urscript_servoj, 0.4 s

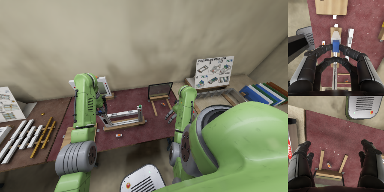R joints 40 -38 80 76 108 161 -22, 327 -406 161, 0 0 -100, 0 100 0, 126, tips 18 -74 147, 18 74 147, -18 74 147, -18 -74 147. L joints -17 6 83 27 114 155 -64, 538 59 251, 0 0 -100, 97 -25 0, 10, tips 18 12 146, 18 -14 146, -18 -4 143, -18 5 143. Torso joints 773. Base. Camera 104 -35 798, 60 -29 -75, -43 -90 0
servoj([0.7034, -0.6711, 1.3916, 1.3271, 1.8914, 2.8133, -0.3834]) # right
rq_move(0) # right
set_thumb([0.018, -0.074, 0.147]) # right
set_index([0.018, 0.074, 0.147]) # right
set_middle([-0.018, 0.074, 0.147]) # right
set_ring([-0.018, -0.074, 0.147]) # right
servoj([-0.2935, 0.0971, 1.4526, 0.4679, 1.9866, 2.7098, -1.1171]) # left
rq_move(234) # left
set_thumb([0.018, 0.012, 0.146]) # left
set_index([0.018, -0.014, 0.146]) # left
set_middle([-0.018, -0.004, 0.143]) # left
set_ring([-0.018, 0.005, 0.143]) # left
set_torso([0.773])
set_base([0.000, 0.000, 0.0000])

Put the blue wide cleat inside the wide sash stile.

servoj([0.7025, -0.6688, 1.3906, 1.3255, 1.8913, 2.8131, -0.3825]) # right
servoj([-0.2933, 0.0933, 1.4244, 0.4934, 2.0023, 2.6927, -1.1025]) # left
rq_move(255) # left
set_thumb([0.018, -0.015, 0.131]) # left
set_index([0.018, 0.026, 0.121]) # left
set_middle([-0.018, 0.026, 0.122]) # left
set_ring([-0.018, -0.026, 0.122]) # left
set_base([0.000, 0.000, -0.0002])
